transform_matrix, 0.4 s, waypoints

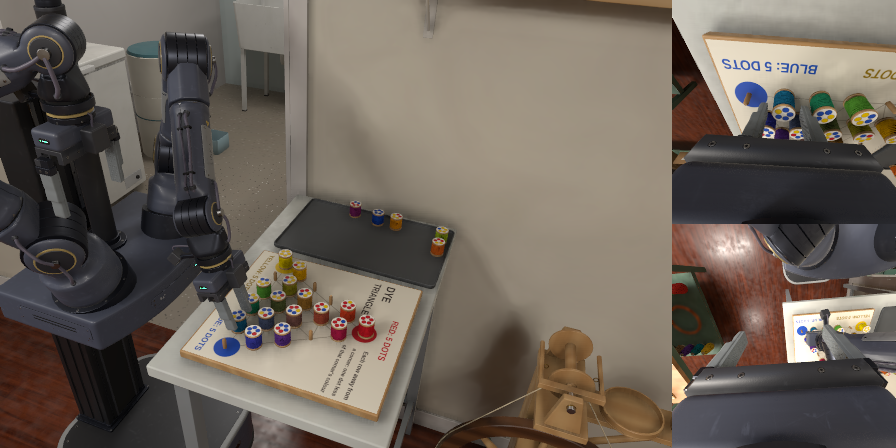R 220 -241 371, 0 0 -100, 0 100 0, 110. L 387 -115 60, 30 -1 -95, 3 100 0, 46. Base. Camera 813 -786 791, -27 79 -55, 94 35 4
right matrix: -1.000 0.000 -0.001 0.220 0.000 1.000 0.001 -0.241 0.001 0.001 -1.000 0.371; gripper: 0.110
left matrix: -0.953 0.031 0.302 0.387 0.029 1.000 -0.011 -0.115 -0.302 -0.002 -0.953 0.060; gripper: 0.046
base: 0.000 0.000 0.000

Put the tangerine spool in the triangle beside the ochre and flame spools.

left matrix: -0.952 0.027 0.306 0.419 0.026 1.000 -0.009 -0.073 -0.306 -0.001 -0.952 0.095
